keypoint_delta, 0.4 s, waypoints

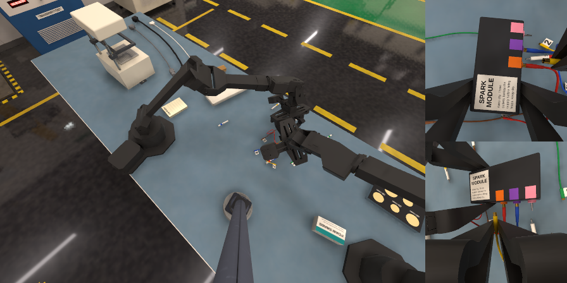R 267 549 298, 6 86 50, 35 45 -82, 4. L 305 578 347, 15 92 -37, -92 -1 -40, 43. Camera 649, 0 88 47, 100 0 0

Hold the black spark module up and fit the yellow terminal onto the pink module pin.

R500501501502502498499498505 L500500500504500502496500498
